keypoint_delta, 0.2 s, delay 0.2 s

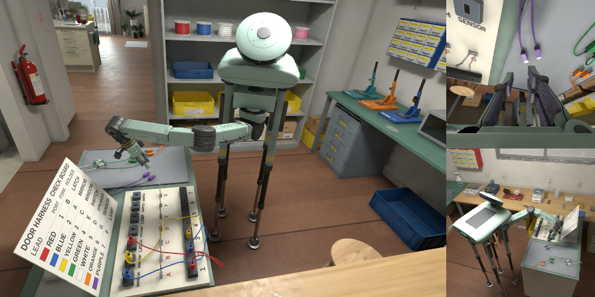R -319 737 986, 33 91 25, -58 -2 82, 27. Base. Camera 861, 4 54 84, 100 -7 0

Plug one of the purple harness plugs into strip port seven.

R507551487506482559483482537 B500500500
